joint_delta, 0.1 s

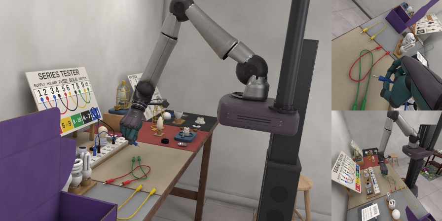R joints 0 55 -3 104 -111 -42 24, 474 99 92, 9 -1 -100, -4 100 -1, 1, tips 18 35 106, 19 56 108, 6 45 62, -10 43 56, -22 42 51. Torso joints 810. Base. Camera 14 1291 506, 26 -94 -21, -95 -29 9

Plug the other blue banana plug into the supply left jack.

R525478574531637587331499t502511494i502489493m500500500r500500500l501499500 B500500500
